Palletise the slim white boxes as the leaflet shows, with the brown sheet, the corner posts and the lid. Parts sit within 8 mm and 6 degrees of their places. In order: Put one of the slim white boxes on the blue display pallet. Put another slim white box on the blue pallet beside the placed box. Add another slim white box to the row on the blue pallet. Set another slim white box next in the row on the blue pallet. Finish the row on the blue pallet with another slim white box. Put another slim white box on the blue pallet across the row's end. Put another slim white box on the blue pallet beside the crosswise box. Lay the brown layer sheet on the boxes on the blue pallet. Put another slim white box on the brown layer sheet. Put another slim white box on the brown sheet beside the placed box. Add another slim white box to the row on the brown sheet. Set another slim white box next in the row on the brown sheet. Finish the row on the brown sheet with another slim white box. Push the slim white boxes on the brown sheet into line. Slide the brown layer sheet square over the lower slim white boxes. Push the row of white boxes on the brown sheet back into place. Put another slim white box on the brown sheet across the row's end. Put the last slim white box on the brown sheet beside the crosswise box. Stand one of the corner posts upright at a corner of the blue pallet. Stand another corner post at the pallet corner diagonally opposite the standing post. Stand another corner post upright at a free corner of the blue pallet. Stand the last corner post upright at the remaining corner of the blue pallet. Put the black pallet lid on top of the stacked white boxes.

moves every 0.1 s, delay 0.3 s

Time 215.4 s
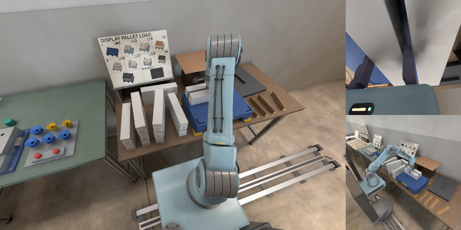C553 R558652416500600502470498595048e541552353

hold
hold
hold
R499489500
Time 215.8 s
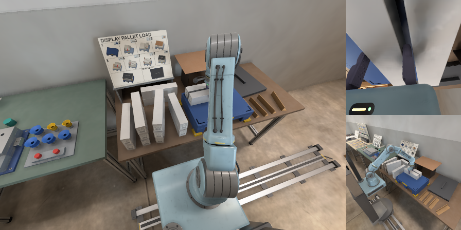C553 R558652417500600502470498595059e541553353

R497478499500499500500
R489474494500495500500
R478477488499490500500
R463482481500484500500
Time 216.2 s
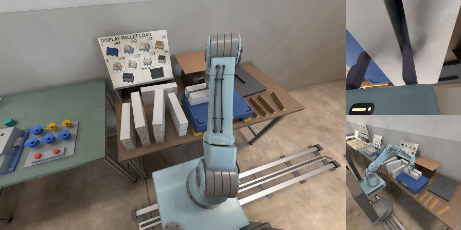C553 R558649417500600502470498595059e540552352

R451486475500479500506
R447489472500478499500
R446490472500477500500
R446490471499477500500
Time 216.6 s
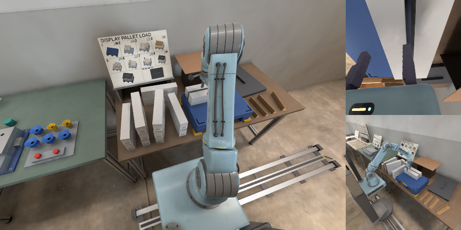C553 R546640410499600502453498588059e536544345

R446490472499477500500
R445490472499476500500
R445490472500476500500e487489480
R446490472500477500500
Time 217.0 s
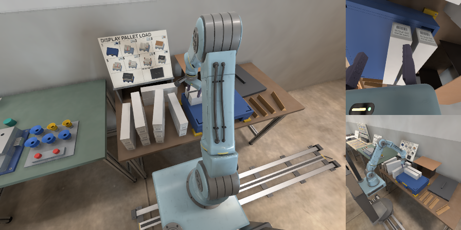C553 R523635397500600502426499567065e528535334

R446489472500477500500
R446490471499477500500
R448490473499478500500
R453492475500480500500
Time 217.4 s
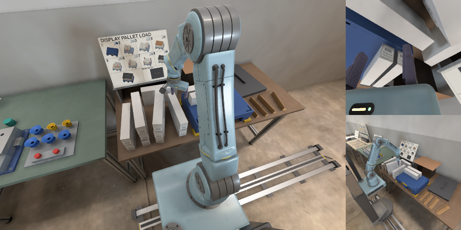C553 R499631385499600502407499537065e521530325

R461495480500483500500
R474501486500488500500
R486505493500494500500
R495504497
